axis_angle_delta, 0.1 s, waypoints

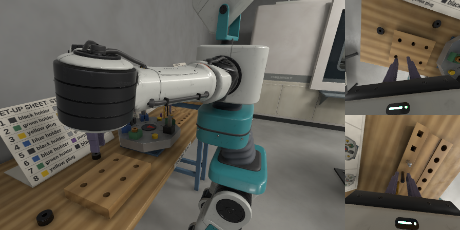R 485 -350 73, 0 0 -100, -96 -28 0, 28. L 364 361 193, 0 0 -100, 42 -91 0, 30. Base. Camera -45 691 472, 40 -85 -35, -90 -43 2

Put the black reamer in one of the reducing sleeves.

right position: 0.0 0.0 -1.4; rotation: 0.23 -0.97 0.08 0.2
left position: 0.0 -0.1 0.0; rotation: -0.73 -0.69 0.05 0.2; gripper: 3.1
base: 0.0 0.0 0.0
